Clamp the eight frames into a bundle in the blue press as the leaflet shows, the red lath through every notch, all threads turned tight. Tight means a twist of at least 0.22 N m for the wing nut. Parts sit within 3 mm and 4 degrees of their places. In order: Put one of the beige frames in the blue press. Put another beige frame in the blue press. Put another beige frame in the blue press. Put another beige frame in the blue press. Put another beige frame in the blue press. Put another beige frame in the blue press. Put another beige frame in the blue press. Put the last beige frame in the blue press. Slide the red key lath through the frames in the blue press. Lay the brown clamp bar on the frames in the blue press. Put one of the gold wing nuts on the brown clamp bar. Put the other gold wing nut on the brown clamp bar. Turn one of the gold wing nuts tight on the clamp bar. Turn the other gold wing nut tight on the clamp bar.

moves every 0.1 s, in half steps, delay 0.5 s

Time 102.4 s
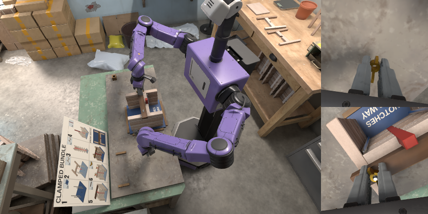C556 R466710417500600500475500403017e472653500 L479744335500600500583500556017e551658305

R491500495500644500500e495522497
R490500497500644500500e496522501
R492500500500644500500e496522499
R491500502499644502500e497524503
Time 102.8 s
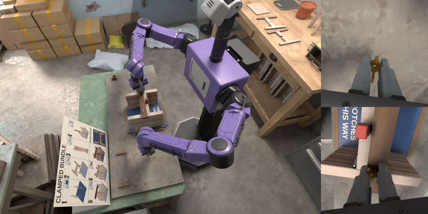C556 R465710416501600500409501458017e471656499 L479744335500600500583500556017e551658305

R493500504502644501500
R495500505500644500500
R496500507500646500500
R498500508500644500500
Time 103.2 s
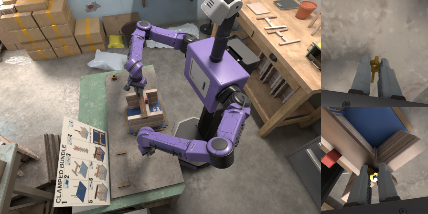C556 R463710416501600500410501543017e470660499 L479744335500600500583500556017e551658305

R500500506500640500500
R502500507500632500500
R505500505502628501500e498530499
R505500503502620501500
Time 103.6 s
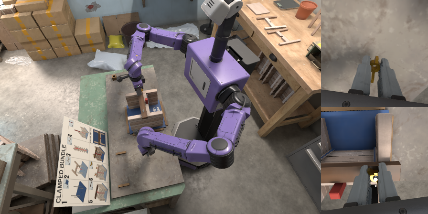C556 R462710417501600500475500597017e469664500 L479744335500600500583500556017e551658305

R504500501500584500500
R503500503500544500505
R503500503498514499505
R503500503500506500500
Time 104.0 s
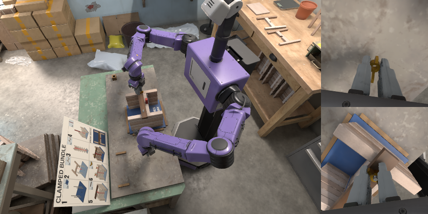C556 R463710418501600500555500583017e469667501 L479744335500600500583500556017e551658305

hold
hold
hold
R503500503500502500524 L500494506500494500500
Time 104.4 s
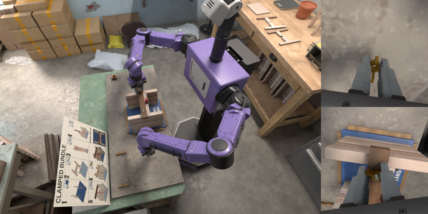C556 R463710418501600500586500551024e469671501 L479744334500600500583500556017e551658305

R503498503 L499488512500484500500
R499492502 L498476524500470500500
R499484502 L495466534500456500500
R495472509501496502500 L496450546500444500500
R492460521502492509500 L495436557500436500500
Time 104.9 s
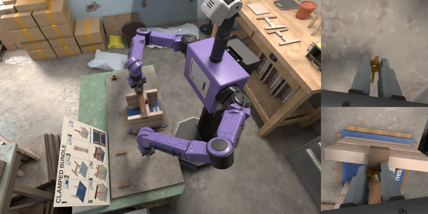C556 R463710418501600500587500550024e469671501 L479744334500600500583500556017e551658305

R480450542504482518500 L497424565500430500500
R470446564505472526500 L497414572500428500500
R456448587509462536500 L498410576501428498500
R444452601511454542500 L495408579501430498500
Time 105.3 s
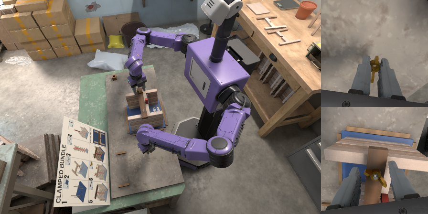C556 R463709419501600500587500549048e469671501 L478741338500600500573500568017e550657305

R436458607512452547500 L492410583500430500500
R432462608512450549500 L490414584500428500500
R429470603512450549500 L490422584500428500500
R428476597514450547500 L486432581500428500500
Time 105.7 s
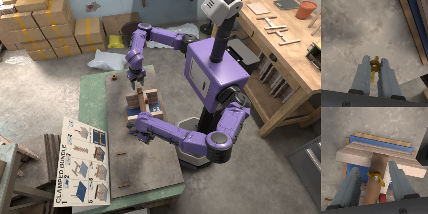C556 R460701425492600501582506557048e471665506 L477728349500600500539500592017e548651309

R433482586513456545500 L485444579500430500500
R441486571510462538500 L482456574500434500500
R457492551507472529500 L483472562500444500500
R470496533505480520500 L485488548502456501500
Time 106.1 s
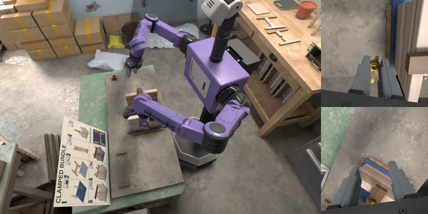C556 R449693443464593501558522579048e481661524 L476712363500600500496500600017e544644315

L490500528502472501500
R495500505501496504500 L494506513502486501500
hold
L500504500
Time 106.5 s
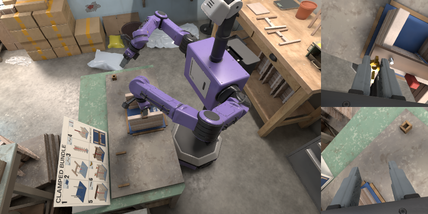C556 R437690459441580493526527593048e496667540 L473701377500600500454501589017e537639324

hold
hold
hold
L500502500
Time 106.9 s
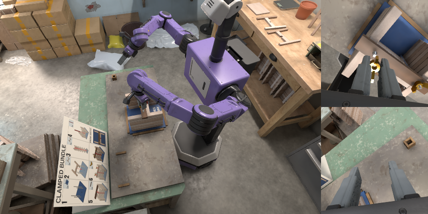C556 R433689464435575489515527595048e502669544 L471700384500600500437500577017e534639329

L501506498
L501514498
L501522498
L500526500
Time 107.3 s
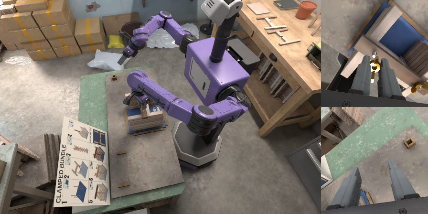C556 R433689464435575489515527595048e502669544 L471700384500600500436500577017e534639329

L500524500
L501520498
L501516498
L500516500
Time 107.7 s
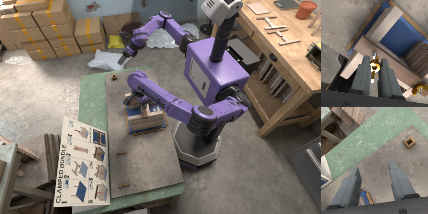C556 R433689464435575489515527595048e502669544 L471702384500600500437500577017e533640328

L500514500
L500516500
L500514500
L500512500
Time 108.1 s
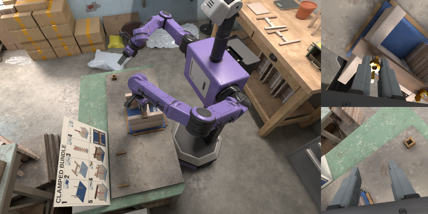C556 R433689464435575489515527595048e502669544 L471706384500600500436500577017e533642328

L500508500
L500506500499500502500
L500504500
R498500499
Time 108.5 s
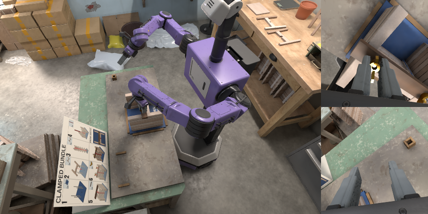C556 R433689464435575489515527595048e502669544 L471709384500600500437500577017e532643327

hold
hold
L500502500500546500500
L500502500500592500500
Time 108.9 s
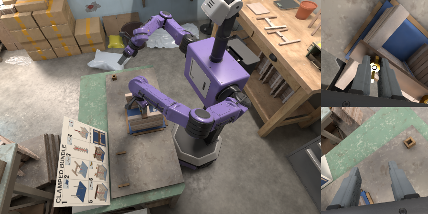C556 R433689464435575489515527595048e502669544 L471710384500600500436500577017e532644327

L500500500500628500500
L500500500500628500523
L500500500498590499500
L500500500500544500500
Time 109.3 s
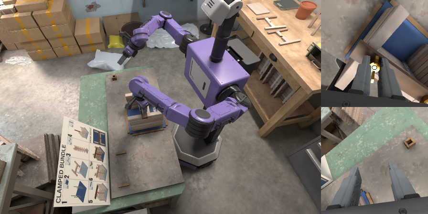C556 R433689463435575489515527595048e502669544 L471710384500600500437500578017e532644327

L500498500500512500500
hold
L501490498
L505482497
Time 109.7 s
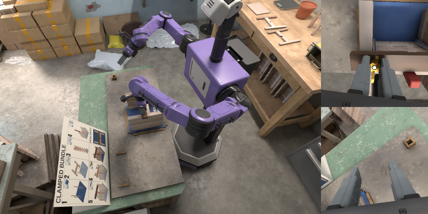C556 R433689463435575489515527595048e502669544 L471710384500600500504500600033e532643327

L525482484
L543492470
L540498453
L517500445
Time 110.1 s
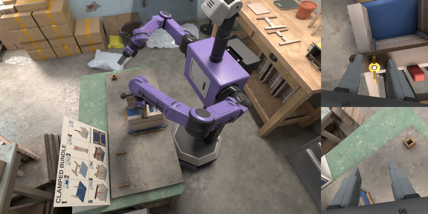C556 R433689463435575489515527595048e502669544 L471710384500600500515500599040e532643328

L481500449
L452502462
L433502486
L429502510
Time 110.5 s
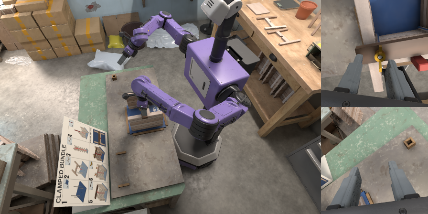C556 R433689464435575489515527595048e502669544 L476707381500600500515500599040e535641325

L441500534
L466500551
L502500554
L534500549
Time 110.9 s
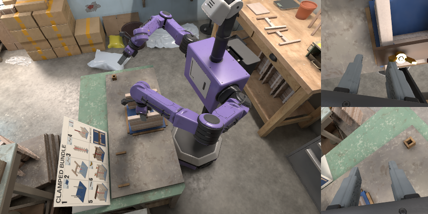C556 R433689463434575489515527595048e502669544 L472707373500600500515500599040e539642321

L559500526
L573500505
L568500477
L553500458501498498500
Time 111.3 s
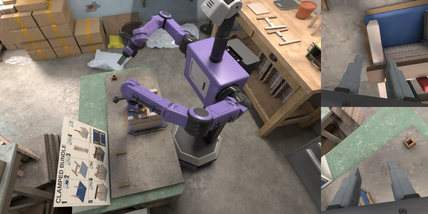C556 R433689463435575489515527595048e502669544 L463708378500600500515500599039e531643329

L520498447500488500500
L493500448501476498500
L465500462500464500500
L449502476500456500500
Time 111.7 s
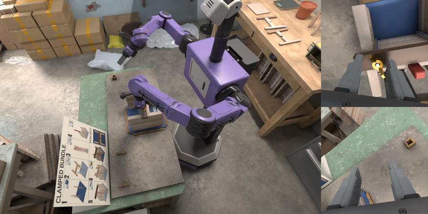C556 R433690464435575489515527595048e502669544 L473708382500600500515500599040e533642327

L443502497498454499500
L449502513498452499500
L468500533500454500500
L489500547499454502500
